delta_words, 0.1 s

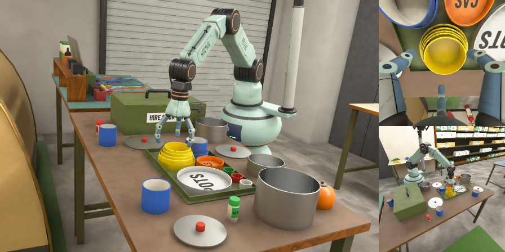R -15 391 1148, -2 100 -2, -10 -2 -99, 110, tips 0 -64 147, 55 30 147, -54 30 147. Base. Camera 490, 3 28 96, 100 -9 0

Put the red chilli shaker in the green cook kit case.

R left 41 up 14 away 14 cw 3 open 1t500501500i501501500m499501500 B500500500
